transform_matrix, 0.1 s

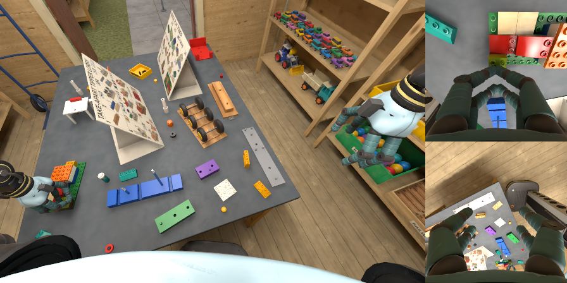R 360 -292 1132, 0 8 -100, -100 5 0, 76, tips 18 -46 131, 19 46 131, -19 46 131, -19 -46 131. L 251 518 864, 2 -10 -99, 98 21 0, 0, tips 19 4 130, 19 -5 129, -19 -2 130, -19 7 130. Base. Head 4 56. Camera 120 1 1467, 56 4 -83, 7 -100 0
right matrix: -0.051 -0.999 0.003 0.360 -0.996 0.051 0.079 -0.292 -0.079 0.001 -0.997 1.132; gripper: 0.076; thumb: 0.018 -0.046 0.131; index: 0.019 0.046 0.131; middle: -0.019 0.046 0.131; ring: -0.019 -0.046 0.131
left matrix: -0.210 0.977 0.020 0.251 0.972 0.211 -0.101 0.518 -0.103 -0.002 -0.995 0.864; gripper: 0.000; thumb: 0.019 0.004 0.130; index: 0.019 -0.005 0.129; middle: -0.019 -0.002 0.130; ring: -0.019 0.007 0.130
base: 0.000 0.000 0.000
head: 0.072 0.978

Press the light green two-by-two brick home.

right matrix: -0.051 -0.999 0.001 0.361 -0.996 0.051 0.076 -0.290 -0.076 0.003 -0.997 1.132
left matrix: -0.208 0.978 0.022 0.252 0.972 0.209 -0.108 0.519 -0.111 -0.001 -0.994 0.857; thumb: 0.019 -0.022 0.112; index: 0.019 0.031 0.102; middle: -0.019 0.032 0.101; ring: -0.019 -0.028 0.102
